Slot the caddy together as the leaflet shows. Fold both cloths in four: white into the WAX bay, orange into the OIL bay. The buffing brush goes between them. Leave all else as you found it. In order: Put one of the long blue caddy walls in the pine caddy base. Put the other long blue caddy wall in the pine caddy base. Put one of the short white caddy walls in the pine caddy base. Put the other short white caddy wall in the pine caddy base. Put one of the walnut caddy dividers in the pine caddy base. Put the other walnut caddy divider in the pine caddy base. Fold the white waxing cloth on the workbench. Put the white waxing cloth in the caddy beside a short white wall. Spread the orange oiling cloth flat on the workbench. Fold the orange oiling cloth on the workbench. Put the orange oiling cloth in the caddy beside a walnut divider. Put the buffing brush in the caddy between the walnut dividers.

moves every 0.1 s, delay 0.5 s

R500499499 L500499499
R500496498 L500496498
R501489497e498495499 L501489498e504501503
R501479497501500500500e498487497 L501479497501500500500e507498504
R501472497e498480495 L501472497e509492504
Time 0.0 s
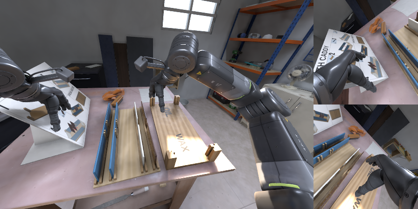C532 R503552343500600500462500592096t515488623i521606624m504606625r487607622l472604602e584537317 L420560323500600500538500407096t515512623i521394624m504394625r487393622l472396602e381543245 E477524

R501472498e497479496 L500472498e509490504
R500474499e498480496 L501474500e509488504
R499480500e499482496 L500479500e507488501
R499482500e500482496 L500482500e506488500
R500481499e500482496 L500482499e506488499
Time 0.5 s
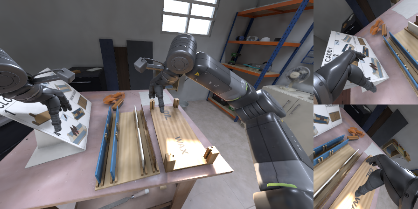C531 R502552345500600501462499592096t515488623i521606624m504606625r487607622l472604602e582540319 L419559325500600501538501407096t515512623i521394624m504394625r487393622l472396602e381547249 E477524

R500479499e500481496 L500479499e507487500
R500477499e500479496 L500477499e508485501
R500477500e499478496 L500478500e508486502
R500481500e500481497 L500482500e508490503
R499487501e500485497 L499487500e508495502
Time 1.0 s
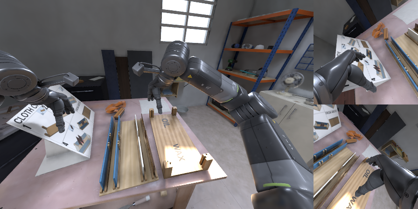C529 R499552350500600501462499592096t515488623i521606624m504606625r487607622l472604602e579540322 L416559330500600501538500408096t515512623i521394624m504394625r487393622l472396602e383552255 E477524

R500496500499500500500e501493499 Le506501502
L500499499
L501501499499500500500
R500497499
hold
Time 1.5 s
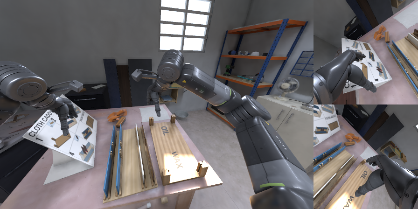C526 R497554356500600501462499592096t515488623i521606624m504606625r487607622l472604602e576543326 L414562336500600501538500408096t515512623i521394624m504394625r487393622l472396602e384559261 E477524

hold
hold
Ri501500500r500489501l500498501
Ri502500500m501500500r500458494l502476507
Ri502500500m502500500r502437467l506446496
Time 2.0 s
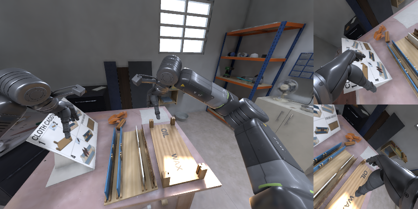C526 R497557357500600500462500592096t515488623i521606624m504606625r487607622l472604602e576544326 L414564337500600500538499408096t515512623i521394624m504394625r487393622l472396602e386562262 E477524

Rm502500500r503451448l507440468
Rl505463455
Rl501490466
Rl500500486
Rr500500495l500501494
hold
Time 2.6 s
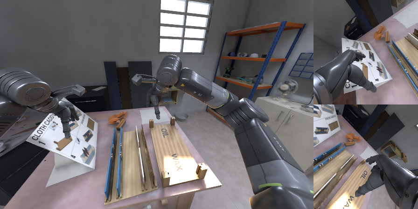C526 R497557357500600500462500592096t515488623i523605624m505606625r488561612l474575609e576544326 L414564337500600500538500408096t515512623i521394624m504394625r487393622l472396602e386562262 E477524

Rr500500498 Li501500500r500511501l500502501
Rr500500499 Li502500500m501500500r500542494l502524507
Li502500500m502500500r502563467l506554496
Lr503549448l507560468
Ll505537455
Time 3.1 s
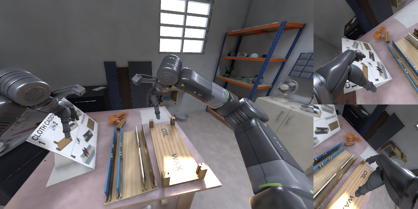C526 R497557357500600500462500592096t515488623i523606624m506606625r490540569l478538562e576544326 L414564337500600500538500408096t515512623i521394624m504394625r487393622l472396602e386562262 E477524

Lr501503481l501510466
Ll500500486
Ri500498501 Li501502501r500500495l500499494
Rt500506501i500491501m500494500 L499499494501503500500t500494501i500509501m500506500
R500497499t500511501i500486501m500488500 L499499486502508500500t500489501i500514501m500512500e486500483
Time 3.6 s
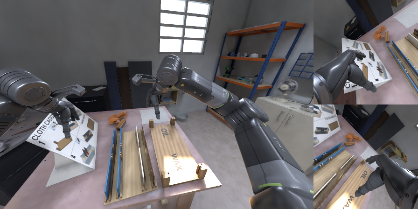C526 R497557357500600500462500592096t515488623i523606624m506606625r490540566l479539560e576544326 L414564337500600500538500408096t515512623i523394624m506394625r489458589l477452596e386562262 E477524

Rt500512501i501488500m500488500 L497498474503514500500t500488501i500512500m500512500e478501472
R499496498t500513500i501490500m500488500 L496497464504520499500t500487500i500510500m500512500e475507464
Rt500512500i500489500m500488500 L496498459505524499500t500488500i500510500m500512500e475514458
R500496498t500513500i500489500m500488500 L496498457506526499500t500494500i500504500m500511500
Rt500512500i500489500m500488500 L496498456505526499500t500495500i500504500m500505500
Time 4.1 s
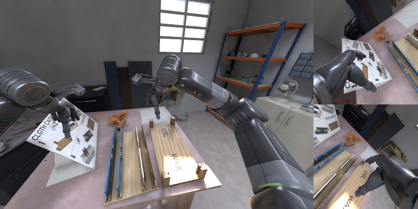C526 R496557357500600500462500592096t515489623i523602625m506605625r490540566l479539560e576544326 L414564336500600500537500407096t515511623i524398625m506395625r490460567l479461560e385562261 E477524

R501497499t500511500i500488500m500488500 L497498457505526499500t500496500i500501500
Rt500510500i500487500m500488500 L497498457505527499500t500486499i500507499m500505499r500499498l500500498
R500497499t500509500i500494500m500488500 L497498457505527499500t500499500i501500500m500501500r500499500l501500500e491514458
Rt500509500i500494500m500495500 L496498457505526499500t500491499i500505499m500505499r500500499l500500499e494513460
R501497499t500503500m500496500 L496498458505526499500t500505500i500498500m500499500r500500501l500500501
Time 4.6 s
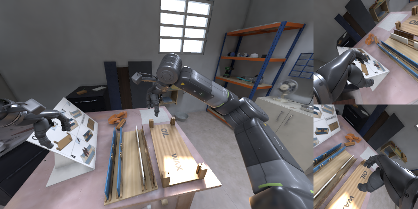C526 R496556357500600500462500592058t515510624i524581626m506584625r490540566l479539560e576543326 L412564320502600508503508400061t515492624i523416626m506416625r490460566l479461560e373566243 E477524

R501497499t500504500 L497498464504522499500
R501497499t500503499i500497499m500497499l500500499 L498498472503517499500
R501498500t501508498i499496498m500495498r500501498l500501498 L499498482501511499500
Rt500501500i500501500m500499500r500501500l501500500
Rm500501501
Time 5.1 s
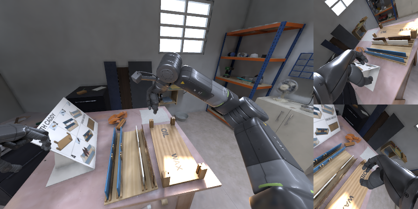C526 R496555357500600500462500592026t515525624i524567626m506567625r490540566l479539560e576543327 L410563299508599515459517410049t515484624i524420625m506420625r490460566l479461559e367572221 E477524

Rr500500501l500500501
hold
hold
hold
R502498498 L501499499
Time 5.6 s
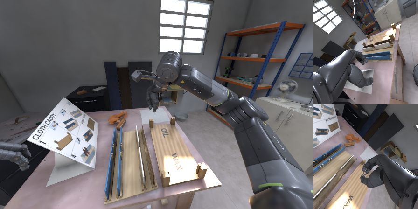C526 R496554358500600500462500592015t516532623i523562624m506562624r490540565l479539559e576543327 L409563287514598517437522425054t515488624i524419625m506419625r490460566l479461560e367574210 E477524

hold
L501498498
hold
L501499499
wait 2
R500499499500500501500
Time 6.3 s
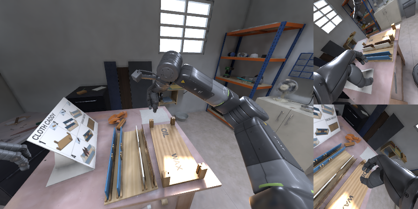C526 R497554357500600500462500592019t515530624i524564625m506564625r490540566l478539560e576542327 L409563287514598516437521425054t515488624i524419625m506419625r490460566l479461560e367574210 E477524

R498500497499500502500
R496502495496499504500
R493504493494499506500
R491505492492499509500
R489505489490499511500
R487504486487498513500
R485503484485499515500
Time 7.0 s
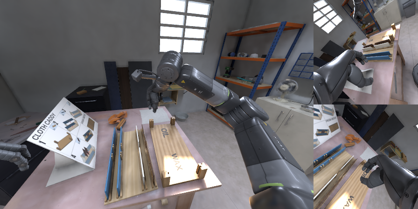C526 R496554357499600499462500592019t515530624i524564625m506564625r490540566l478539560e576543327 L409563286514598516437521425054t515488624i524419625m506419625r490460566l479461560e367574210 E477524

R483501482482499517500e504513500
R483499479479500518500e506513499
R483496477476501519500
R483493476474502520500
R484490476470502520500
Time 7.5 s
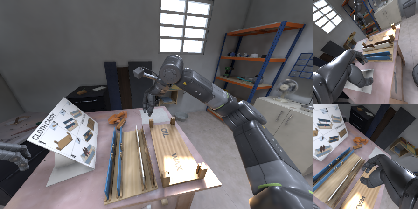C526 R490556352483597484459508591019t515530624i524564625m506564625r490540566l478539560e577547327 L409563286514598516437521425054t515488624i524419625m506419625r490460566l479461560e367574210 E477524

R486486475467503519500e505518498
R488482476464504517500e504516498
R490479477460504516500e503515498
R492477480456503513500e502518498
R494475483453502511500e501517498
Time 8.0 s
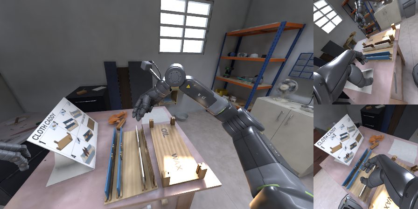C526 R480555340455575451454527584019t515530624i524564625m506564625r490540566l478539560e578555327 L409563286514598516437521425054t515488624i524419625m506419625r490460566l479461560e366574210 E477524

R495475486450501508500e500517498
R497476491448500505500e501517497
R499475496445499502500e499517497
R500477502443497500500e499516497
R500480509440494498500e499517497
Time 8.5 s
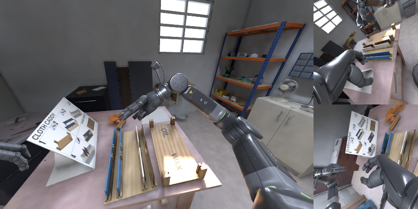C526 R473544327436515424446561558019t515530624i524564625m506564625r490540566l478539560e580564326 L409563286514598516437521425054t515488624i524419625m506419625r490460566l479461560e366573210 E477524

R501484516438492497500e498517497
R501487522436490496500e499518496
R501493526436487495500e499517496
R501500530435484495500e499517495
R501507533434482495500e499518494
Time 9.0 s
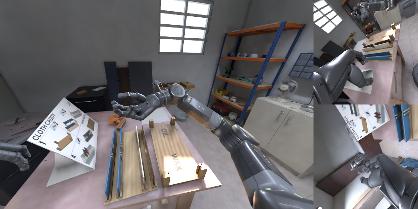C526 R471529325437444446440579487019t515530624i524564625m506564625r490540566l478539560e580572325 L409563286514598516437521425054t515488624i524419625m506419625r490460566l479461560e367574210 E477524

R500514534434481495500e499518494
R499521534434479497500e500518494
R498527533433477498500
R497532530433476500500
R497537527433475502500
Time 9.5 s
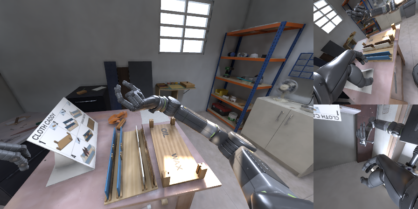C526 R471523337435424508454531417019t515530624i524564625m506564625r490540566l478539560e579580323 L409563286514598516437521425054t515488624i524419625m506419625r490460566l479461560e367573210 E477524

R496542523433474504500e500517491
R494545520434475505500e500515492
R491548516435477505500e498515492
R487553513437479502500e495516493
R479558508441481497500e491513495
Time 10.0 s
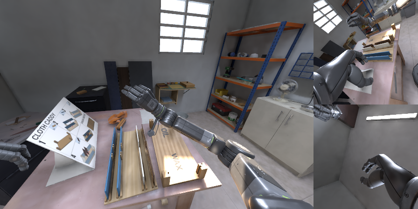C526 R469536358416474548488422438019t515530624i524564625m506564625r490540566l478539560e579588320 L409563286514598516437521425054t515488624i524419625m506419625r490460566l479461560e367573210 E477524

R472558501453484488500e486510500
R468550493472486481500e481505504
R470540490490487476500e478501507
R473533488502487474500e476496510
R478529488510487473500e477490512
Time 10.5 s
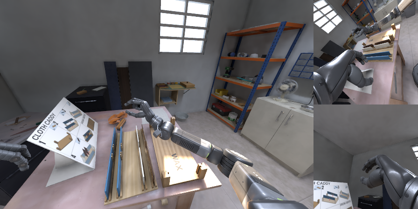C526 R464562367401509515499411545019t515530624i524564625m506564625r490540566l478539560e579596316 L409563286514598516437521425054t515488624i524419625m506419625r490460566l479461560e366574210 E477524

R483524488515485473500e477488512
R487520488518483475500e477487512
R491517488518482476500e477486511
R496515489518482478500e479486510
R499511490517482480500e480485508
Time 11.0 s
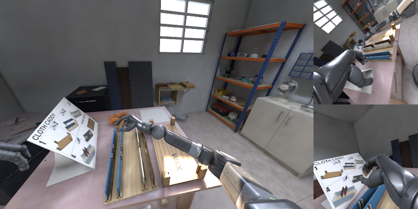C526 R450586363408536484465445576019t515530624i524564625m506564625r490540566l478539560e569598318 L409563286514598516437521425054t515488624i524419625m506419625r490460566l479461560e367574210 E477524

R502510491516482482500e481487507
R504506492515482484500e482486506
R506505493513483485500e484487506
R507502494511484487500e485487505
R508502495510485488500e485489504
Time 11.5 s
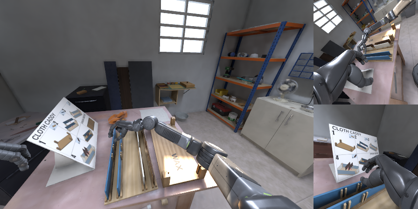C526 R443600357443579479421455542019t515530624i524564625m506564625r490540566l478539560e558592324 L409563286514598516437521425054t515488624i524419625m506419625r490460566l479461560e367573210 E477524

R507500495509486489500e486489503
R508499496507487490500e488490503
R507498497506489492500e490491503
R507498497505490494500e492493502
R506498497504492495500e493494501
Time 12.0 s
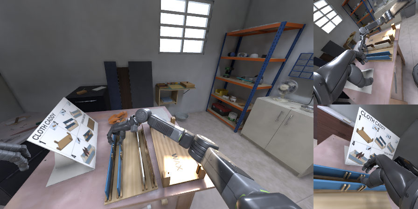C526 R446605353473596488404474505019t515530624i524564625m506564625r490540566l478539560e549585327 L409563286514598516437521425054t515488624i524419625m506419625r490460566l479461560e367574210 E477524

R505498498503494496500
R503498499502496497500
R503498499
R502498499500499499500
hold
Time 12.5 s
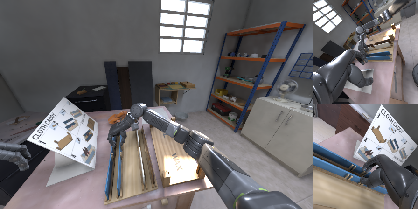C526 R450605352490599496402489483019t515530624i524564625m506564625r490540566l478539560e544581328 L409563286514598516437521425054t515488624i524419625m506419625r490460566l479461560e367573210 E477524

hold
hold
R501507499
R501515499t500501500i500499500m500499500
R502522498
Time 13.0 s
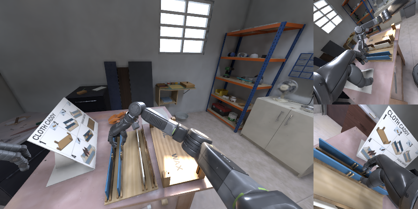C526 R451605352496600499403496475019t515530624i524564625m506564625r490540566l478539560e542579329 L409563286514598516437521425054t515488624i524419625m506419625r490460566l479461560e367574210 E477524

R501523499
R501522499
R501517499
R502509499
R502503499
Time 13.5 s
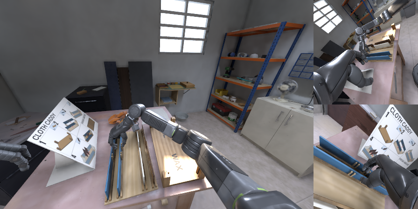C526 R451608351496600499403496475019t515530624i524564625m506564625r490540566l478539560e542581328 L409563286514598516437521425054t515488624i524419625m506419625r490460566l479461560e367574210 E477524

R501501499m500502500
Rt500502500i500497500m500498500
Rt500505500i500495500m500496500
Ri500495500m500496500
Rt500504500i500494500m500495500
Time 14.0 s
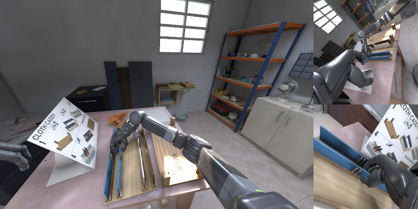C526 R451618351496600499403496475017t515530624i524563625m506562625r490540566l478539560e543586327 L409563286514598516437521425054t515488624i524419625m506419625r490460566l479461560e367574210 E477524

Rt500504500i500494500m500495500
Rt500504500i500494500m500495500
Rt499500500i500495500m500495500
Rt500506498i499497499m500498499r500500499
Rt501512495i498495497m500497497r500500497l500500498
Rt502518493i498494496m500495496l501500497
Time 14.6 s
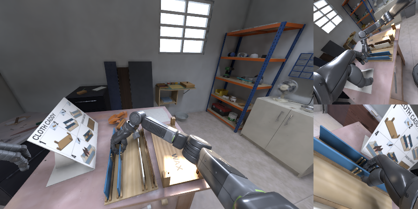C526 R451618351496600499403496475007t515535624i524558626m506557625r490540566l478539560e543586326 L409563286514598516438521425054t515488624i524419625m506419625r490460566l479461560e367574210 E477524

Rt502516494r500500497
Ri498491497m499493497r500500497l501501497
Rt501514495r500500497
Rr500500497l500500498
Rr500500497l500500498
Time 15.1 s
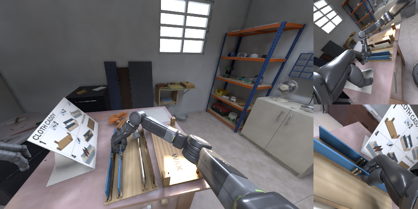C526 R451618351496600499403496475002t515537624i524554626m506554625r490540565l478539559e543586326 L409563286514598516437521425054t515488624i524419625m506419625r490460566l479461560e367574210 E477524

hold
R501493500t502515495r499501498l500501498
R501484500
R501472499
R501460499r500501499l500501498
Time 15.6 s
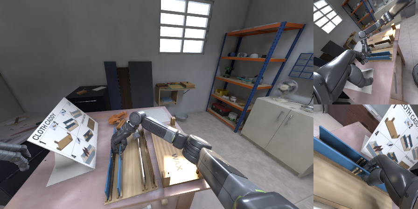C526 R451618351496600499403496475001t515538624i524554626m506554625r491540560l479540555e543586326 L409563286514598516437521425054t515488624i524419625m506419625r490460566l479461560e367574210 E477524

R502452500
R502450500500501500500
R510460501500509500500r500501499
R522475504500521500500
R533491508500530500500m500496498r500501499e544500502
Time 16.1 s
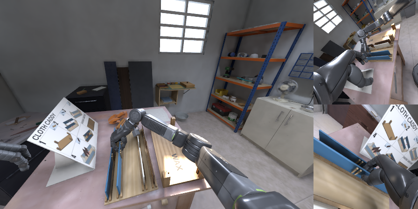C526 R451613351496600499403496475001t515538624i524554626m506554625r490541558l478541552e543583327 L409563286514598516437521425054t515488624i524419625m506419625r490460566l479461560e367574210 E477524

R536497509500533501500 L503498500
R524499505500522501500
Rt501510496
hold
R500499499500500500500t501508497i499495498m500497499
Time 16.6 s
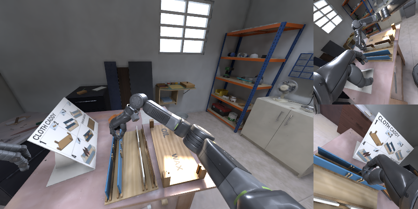C526 R455593352496600499401496488000t515544622i523551625m506550623r490542556l478542551e546575330 L409563286514598516438521425054t515488624i524419625m506419625r490460566l479461560e367574210 E477524

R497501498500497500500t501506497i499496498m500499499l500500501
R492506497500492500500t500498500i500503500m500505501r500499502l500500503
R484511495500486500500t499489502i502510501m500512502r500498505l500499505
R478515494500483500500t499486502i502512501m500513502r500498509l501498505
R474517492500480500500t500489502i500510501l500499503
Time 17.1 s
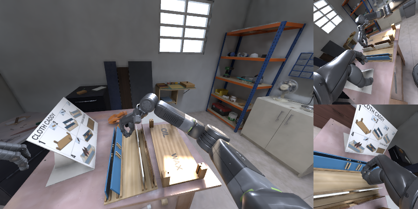C526 R464592355495600501402495519000t515544622i523551625m506550623r490543556l478542550e558575330 L409562286514598516437521425054t515488624i524419625m506419625r490460566l479461560e366573210 E477524

R474518492500479500500i499505500l500500502
R478517494500482500500r500500502l500500502
R484517495500487500500
R492517497501493500500
R498514498l501500501
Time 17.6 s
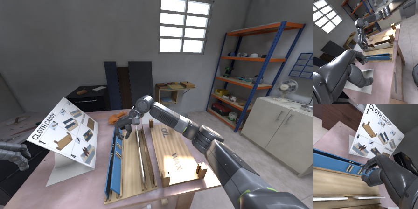C526 R458596353495600500400495503010t515535624i525560625m506561625r490541561l478541555e552577330 L409562286514598516437521425054t515488624i524419625m506419625r490460566l479461560e367573210 E477524

R501512500
R501510500500500501500l500499501
R503509500l500499501
R504506500
R506504501500500500500
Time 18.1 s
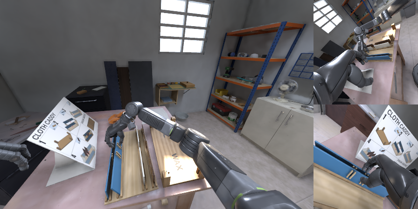C526 R448605350496600499403496476020t515529625i524565625m506565626r490540566l478540558e540579328 L410563286514598516437521425054t515488624i524419625m506419625r490460566l479461560e367573210 E477524

R507503501
R508503501
R507503501
R506504501m501500500
hold
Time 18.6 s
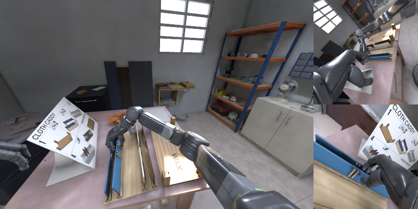C526 R448611350496600499403495475020t515529625i524565625m506565626r490540566l479539559e540582327 L410562286514598516437521425054t515488624i524419625m506419625r490460566l479461560e367573210 E477524

hold
R502503499
Rm500499500
hold
hold
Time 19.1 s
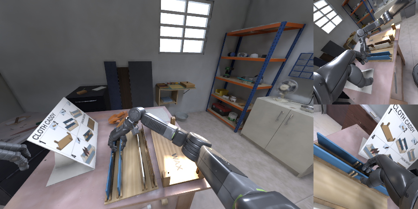C526 R450612351495600499403495475020t515529625i524565625m506565625r490540566l479539560e542583327 L409562286514598516437521425054t515488624i524419625m506419625r490460566l479461560e367573210 E477524

R504501500t500502500i500498500m500497500
R505500501t500505499m500498500
R505503501t501509498i499496499m500497499r500500498l500500498
R503505500t500500499i500499500m500499500r499500500l501500500
R502507499t500497500r500500501l500500501
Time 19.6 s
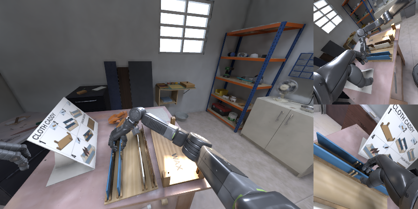C526 R451612352494600499403494475020t515529625i524565625m506565625r490540566l479539560e543583327 L409563286514598516437521425054t515488624i524419625m506419625r490460566l479461560e367573210 E477524

R500507499t499496501r500500501l500500501
R498507499m500501500
R498507499
R499504499
R501502499
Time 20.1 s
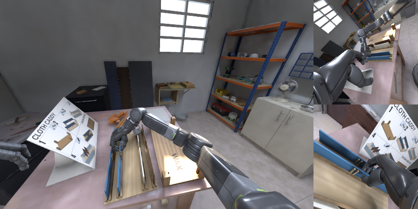C526 R452614352496600499403495475011t516535623i523561625m506562625r490540565l479539559e544584327 L409562286514598516437521425054t515488624i524419625m506419625r490460566l479461560e367573210 E477524

hold
Rt500505500i500495500m500496501
hold
Rt500505500i500494500m500495500
Rt500505500i500494500m500494500
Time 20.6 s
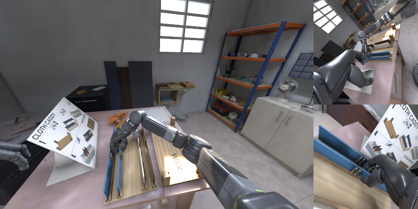C526 R451617352495600499403495475015t515531624i524562626m506562625r490540566l478539560e543586326 L409562286514598516437521425054t515488624i524419625m506419625r490460566l479461560e367573210 E477524

Rt500505500i500494500m500494500
Rt500501500i500497500m500499500
Rt501507497i499497498m500498498r500500499
Rt502514495i498495497m499495496r500500497l501500497
Rt502517493i498493496m499493496
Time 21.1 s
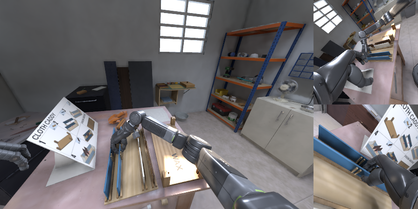C526 R451618351496600499403495475006t515536624i524557626m506557626r490540566l478539560e543586326 L409563286514598516438521425054t515488624i524419625m506419625r490460566l479461560e367573210 E477524

Rt502516494i498492497r500500497
Rr500500497l501500498
Rr500500497l501500498
Rr500500497l500500498
Rr500500497l500500498
